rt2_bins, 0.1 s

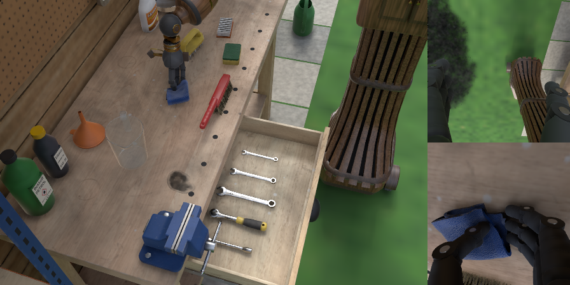R 421 -752 180, 20 4 -98, -96 -18 -21, 21, tips 0 -22 145, 23 18 147, 0 17 147, -23 17 147. L 435 371 454, 0 0 -100, 0 -100 0, 126, tips 0 76 145, 23 -74 147, 0 -74 147, -23 -74 147. Camera 1517 -176 1350, -58 -23 -78, -32 95 -5

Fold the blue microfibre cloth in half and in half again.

0 128 128 128 128 128 128 235 128 128 128 128 127 128 128 126 128 128 126 128 128 128 128 128 128 128 0 128 128 128 128 128 128 128 128 128 128 128 128
